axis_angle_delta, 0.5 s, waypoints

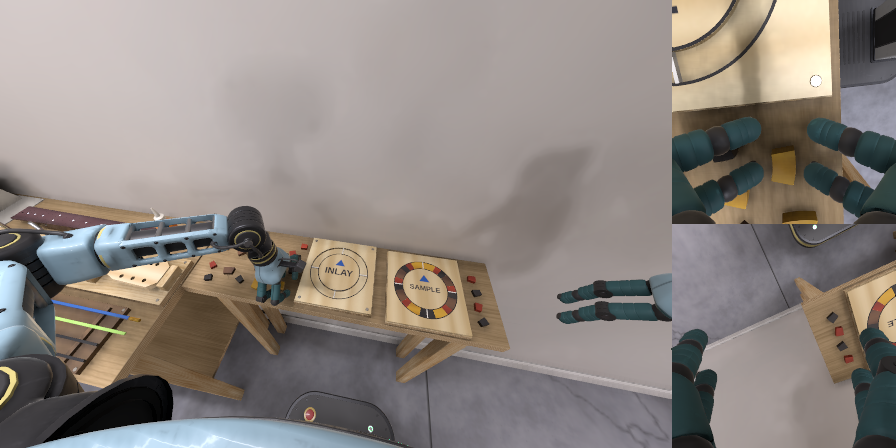R 294 -372 208, 0 0 -100, 42 91 0, 112, tips 19 -66 131, 19 66 131, -19 66 131, -19 -66 131. L 367 184 6, -3 -21 -98, -99 12 0, 28, tips 19 22 109, 19 -22 109, -19 -22 109, -19 22 109. Base. Camera 130 13 547, 65 12 -75, 17 -98 0

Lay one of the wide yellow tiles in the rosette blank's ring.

right position: 0.0 0.0 0.0; rotation: 0.08 -0.99 -0.08 0.1; thumb: 0.0 0.0 0.0; index: 0.0 0.0 0.0; middle: 0.0 0.0 0.0; ring: 0.0 0.0 0.0
left position: 0.1 0.0 -1.2; thumb: 0.0 0.0 0.0; index: 0.0 0.0 0.0; middle: 0.0 0.0 0.0; ring: 0.0 0.0 0.0
base: 0.0 0.0 0.0
